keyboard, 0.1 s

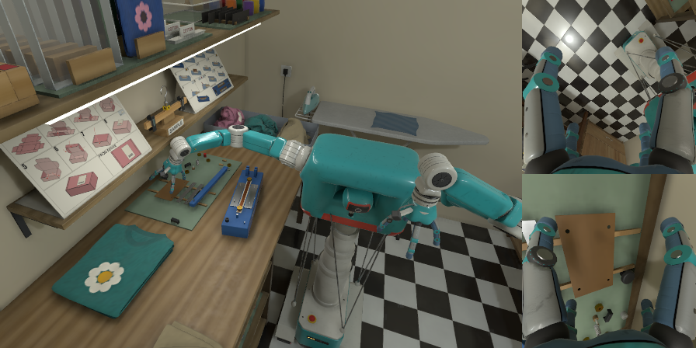R -400 856 1138, -41 90 15, -37 -32 87, 126, tips 0 -77 121, 77 0 121, 0 77 121, -77 0 121. L 428 609 583, 0 100 -1, -95 0 31, 126, tips 0 73 123, 73 0 123, 0 -73 123, -73 0 123. Base. Camera 1773, 2 58 81, 100 -4 0

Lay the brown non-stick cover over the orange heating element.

R> a1 f5
